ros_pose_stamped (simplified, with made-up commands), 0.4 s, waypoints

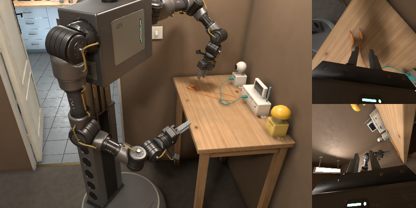R 365 78 118, 38 91 19, -31 31 -90, 30. L 221 638 89, -29 4 -96, 44 89 -9, 30. Base. Camera 721 -839 849, -41 74 -53, 87 49 0
right_pose: {position: {x: 0.3652, y: 0.0783, z: 0.1185}, orientation: {x: -0.586, y: 0.253, z: 0.009, w: 0.770}}
right_gripper: {position: 0.0297}
left_pose: {position: {x: 0.2208, y: 0.6385, z: 0.0892}, orientation: {x: -0.231, y: -0.962, z: 0.012, w: 0.145}}
left_gripper: {position: 0.0297}
base: {forward: 0.0000, left: 0.0000, turn_left: 0.000}

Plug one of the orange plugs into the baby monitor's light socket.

right_pose: {position: {x: 0.3654, y: 0.0783, z: 0.1183}, orientation: {x: -0.585, y: 0.252, z: 0.009, w: 0.770}}
left_pose: {position: {x: 0.1823, y: 0.5978, z: 0.0627}, orientation: {x: 0.005, y: -0.977, z: -0.002, w: 0.213}}
